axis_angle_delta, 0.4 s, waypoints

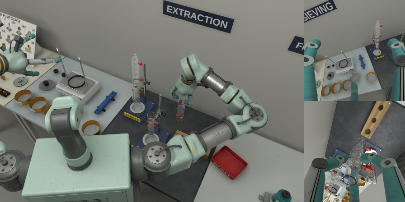R 423 -378 350, 21 -1 -98, -76 62 -17, 30, tips 0 -22 146, 20 12 146, -20 12 146. L 442 180 596, 73 -52 -45, -49 -85 18, 142, tips 0 82 147, 71 -41 147, -71 -41 147. Base. Camera -303 -166 1177, 65 -6 -76, -8 -100 1

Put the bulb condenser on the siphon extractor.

right position: 0.2 1.8 5.9; rotation: -0.01 0.01 1.00 23.9; gripper: 1.5; thumb: 0.0 1.4 -0.6; index: -1.7 -1.0 -0.8; middle: 1.8 -1.2 -0.9
left position: 0.0 0.0 0.0
base: 0.0 0.0 0.0
